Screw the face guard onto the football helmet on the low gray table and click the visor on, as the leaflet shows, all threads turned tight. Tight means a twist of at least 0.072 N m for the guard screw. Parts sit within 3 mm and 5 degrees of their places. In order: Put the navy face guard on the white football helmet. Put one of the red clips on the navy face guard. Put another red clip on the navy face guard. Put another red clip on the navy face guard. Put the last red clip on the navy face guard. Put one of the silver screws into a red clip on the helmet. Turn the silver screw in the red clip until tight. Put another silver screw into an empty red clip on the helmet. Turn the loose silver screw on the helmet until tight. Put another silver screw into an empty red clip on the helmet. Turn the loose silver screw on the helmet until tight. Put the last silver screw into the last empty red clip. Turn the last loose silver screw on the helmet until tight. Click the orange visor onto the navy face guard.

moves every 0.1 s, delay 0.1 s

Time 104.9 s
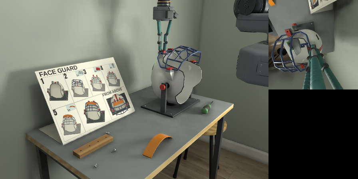C518 R532538544500600500401500516015e563451496

hold
hold
hold
hold
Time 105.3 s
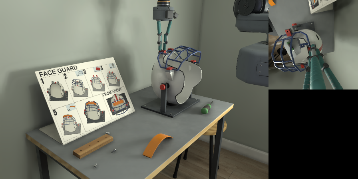C518 R532538544500600500401500516015e563451496

hold
R500499501500500500492
R500498502500503500500
R500499501500518500500
R500500501500535500500
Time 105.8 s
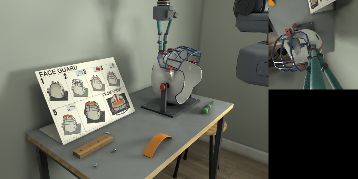C518 R532538544500600500402500521009e563451496

R500500501500547500500
R500500501500553500497
R500500501500554499500
R501500501499554500500
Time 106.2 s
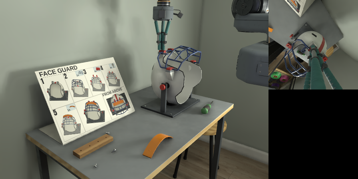C518 R532538544500600500440500580008e561450496

R501499501500555500500
R501499501500555500500
R500499501500555500500
R500499501500555500500
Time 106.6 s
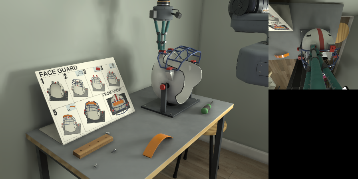C518 R532538544500600500528500596008e560450495

R501499501500555500500
R501499501500554500500
R501499501499554500500
R501499501499555500500
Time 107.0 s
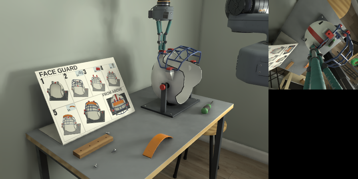C518 R532538544500600500584500554008e558450494

R501499501500555500500
R501499501500555499500
R501499501500554499500
R501499501500554500500
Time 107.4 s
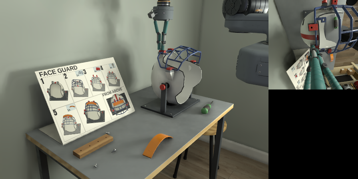C518 R532538544500600499597500474008e557451494

R501499501501555500500
R501499501500555499500
R501499501500554499500
R501499501500555500500
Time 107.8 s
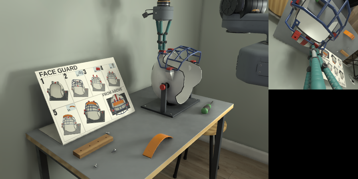C518 R532538544500600499547499412008e555452492

R501499501500555500500
R501499501500554499500
R501499501500554499500
R501499501500554500500
